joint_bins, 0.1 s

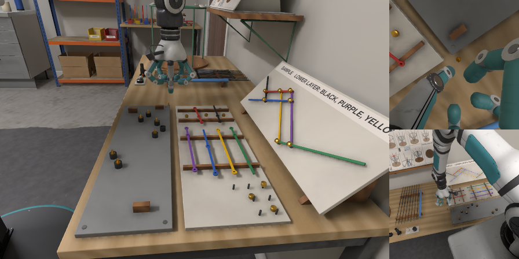R joints -14 54 97 0 29 -64, 584 130 65, 0 0 -100, 21 98 0, 32, tips 0 -12 151, 31 -10 121, 17 24 119, -18 24 119, -30 -10 120. Torso joints 734. Camera 425 -589 320, 29 82 -49, 95 -31 4

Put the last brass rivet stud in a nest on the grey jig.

128 128 128 128 128 128 225 128 112 124 146 122 124 136 139 130 120 139 130 110 122 124 128
